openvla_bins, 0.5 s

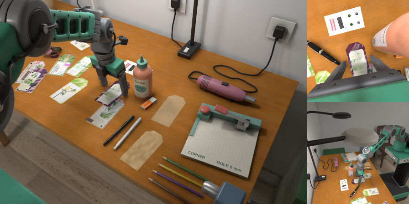R -144 -54 1030, 8 62 78, 83 39 -39, 87. Camera 1467, -2 -70 -72

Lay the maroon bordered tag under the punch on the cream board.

128 132 132 128 128 128 202
